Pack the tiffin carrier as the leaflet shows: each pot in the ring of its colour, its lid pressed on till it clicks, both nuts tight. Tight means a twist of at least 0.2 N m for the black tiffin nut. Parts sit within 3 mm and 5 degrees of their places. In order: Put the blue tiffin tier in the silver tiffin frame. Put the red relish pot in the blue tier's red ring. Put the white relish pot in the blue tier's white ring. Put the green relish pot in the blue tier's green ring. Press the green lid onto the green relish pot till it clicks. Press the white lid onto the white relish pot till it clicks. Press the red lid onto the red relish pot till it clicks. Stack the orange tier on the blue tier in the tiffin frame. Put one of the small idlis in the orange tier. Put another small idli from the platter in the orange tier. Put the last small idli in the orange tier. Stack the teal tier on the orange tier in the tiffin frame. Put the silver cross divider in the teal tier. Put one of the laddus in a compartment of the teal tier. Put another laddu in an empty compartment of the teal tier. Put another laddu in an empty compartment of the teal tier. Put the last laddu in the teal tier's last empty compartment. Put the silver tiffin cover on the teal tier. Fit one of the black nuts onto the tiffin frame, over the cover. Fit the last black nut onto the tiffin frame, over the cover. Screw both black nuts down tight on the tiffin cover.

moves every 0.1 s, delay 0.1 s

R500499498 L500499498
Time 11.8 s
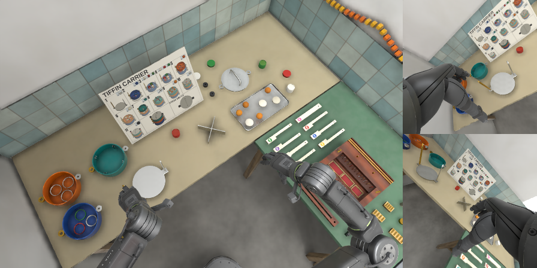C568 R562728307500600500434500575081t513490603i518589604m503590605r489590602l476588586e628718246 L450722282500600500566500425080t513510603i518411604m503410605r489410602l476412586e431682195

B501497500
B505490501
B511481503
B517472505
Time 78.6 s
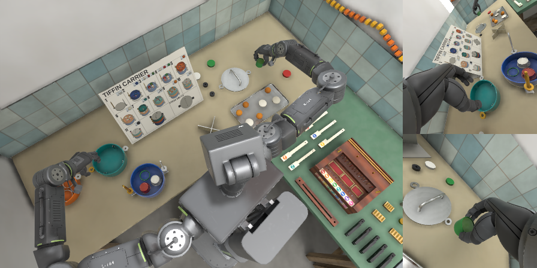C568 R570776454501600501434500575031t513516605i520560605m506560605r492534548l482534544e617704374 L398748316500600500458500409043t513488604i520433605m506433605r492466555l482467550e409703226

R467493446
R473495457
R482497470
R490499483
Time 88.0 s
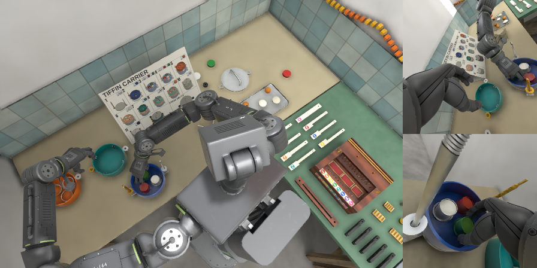C568 R437796321498600501463500407043t513511605i520567605m505567605r492535552l482534547e509736375 L397736316500600500458500409043t513488604i520433605m506433605r492466555l482467550e409691226

R502481500r500499503l501499503
R502468500
R501453500
R501441500e495471514
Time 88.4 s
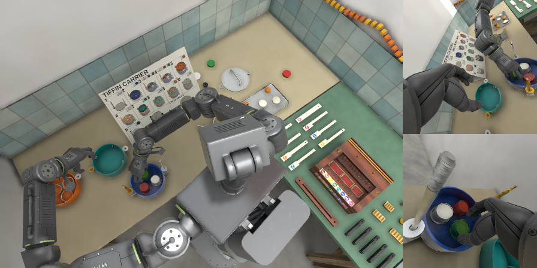C568 R437787321497600501463500407043t513511605i520567605m505567605r492534555l482533550e508733378 L397736316500600500458500409043t513488604i520433605m506433605r492466555l482467550e409691226

R501433500e493466514
R502430500e493464513
R503429501e494464512
R504428502500501499500
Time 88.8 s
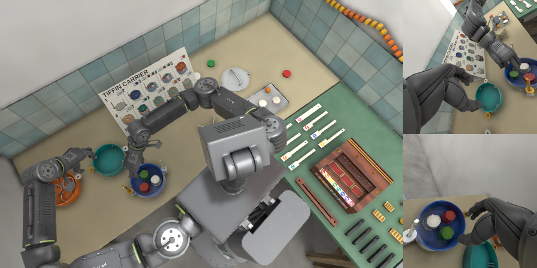C568 R437765321497600502463500407043t513511605i520567605m505567605r492534555l482533550e507721383 L397736316500600500458500409043t513488604i520433605m506433605r492466555l482467550e409691226

R506429507500503500500
R508430513500505500500
R513435523499509500500
R519442533499512499500
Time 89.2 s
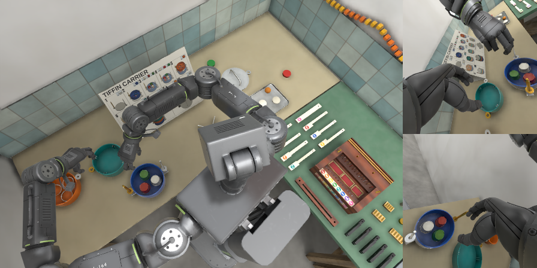C568 R438743325497600502458500409043t513511605i520567605m505567605r492534555l482533550e508710388 L397736316500600500458500409043t513488604i520433605m506433605r492466555l482467550e409691226

R524453544499516499500e535474528
R528464552500520499500
R530476558500522499500
R532485562500523499500
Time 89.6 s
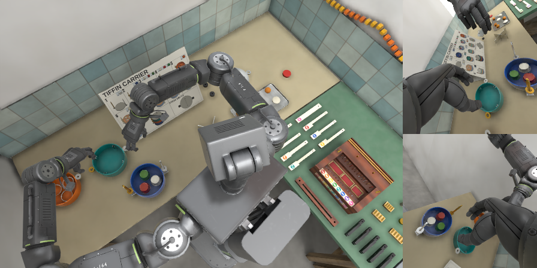C568 R446729340498600502441500420043t513511605i520567605m505567605r492534555l482533550e521703397 L397736316500600500458500409043t513488604i520433605m506433605r492466555l482467550e409691226

R533493564499524499500
R534497564499524500500
R534500564500525500500
R534500565500525499500e559497509
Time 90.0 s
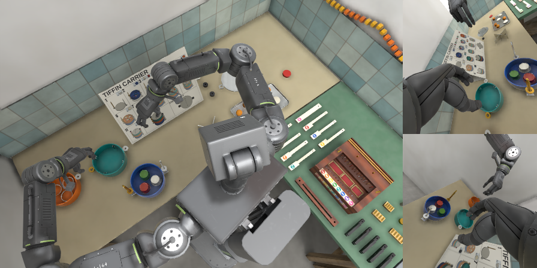C568 R457727361498600501421499438043t513511605i520567605m505567605r492534555l482533550e541703404 L397736316500600500458500409043t513488604i520433605m506433605r492466555l482467550e409691226

R534501565500525499500e556494505
R534500564500524499500
R534501564500524499500
R533500564500524500500
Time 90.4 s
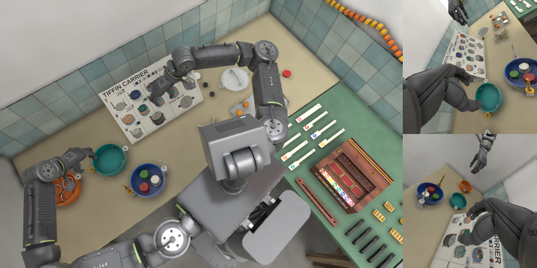C568 R467728382499600501407500463043t513511605i520567605m505567605r492534555l482533550e559701405 L397736316500600500458500409043t513488604i520433605m506433605r492466555l482467550e409691226

R533500564500524500500
R533500564500524500500
R534500564500525499500
R534500563500525499500 L501499499
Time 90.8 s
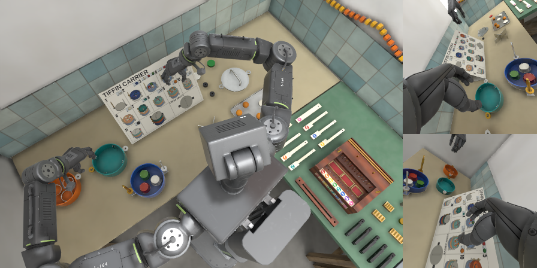C568 R478728403499600500401499489043t513511605i520567605m505567605r492534555l482533550e573701403 L397736316500600500458500409043t513488604i520433605m506433605r492466555l482467550e409691226

R534499563500525499500
R533499563500524500500
R533500563501524500500e518496494
R533500563501524500500e512495496
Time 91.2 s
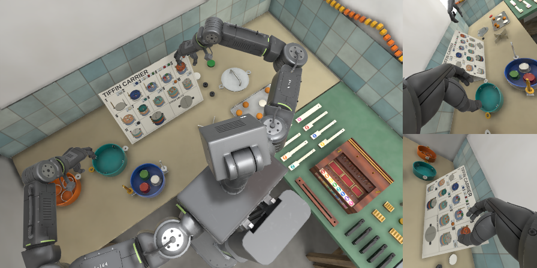C568 R488728424500600500401500517043t513511605i520567605m505567605r492534555l482533550e581700401 L397735316500600500458500409043t513488604i520433605m506433605r492466555l482467550e409691226

R533500563501525500500e509494497
R533499563500525500500e503497499
R532501563500524500500
R532505562500524500500
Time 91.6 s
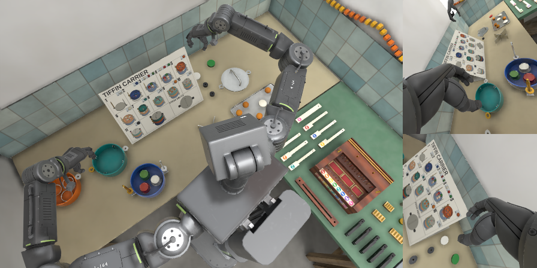C568 R499728445500600499410500543043t513511605i520567605m505567605r492534555l482533550e583699400 L398735316500600500458500409043t513488604i520433605m506433605r492466555l482467550e409691226

R530511560501523500500
R529519557501522500500
R526529551501520499500
R523538544501518499500
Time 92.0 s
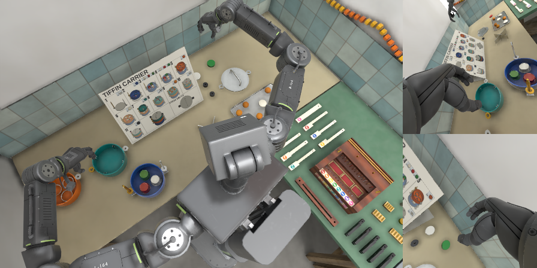C568 R508733465499600499423500564043t513511605i520567605m505567605r492534555l482533550e581700401 L397735316500600500458500409043t513488604i520433605m506433605r492466555l482467550e409691226

R518547535501514500500
R513553526501511500500
R509558517501507500500
R505560509e490516501
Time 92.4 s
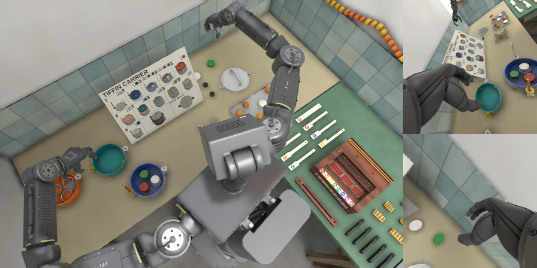C568 R513749475499600499433501574043t513511605i520567605m505567605r492534555l482533550e578705401 L398735316500600500458500409043t513488604i520433605m506433605r492466555l482467550e409691226

R502561504
R500560500501501500500
R500560499
R500560498
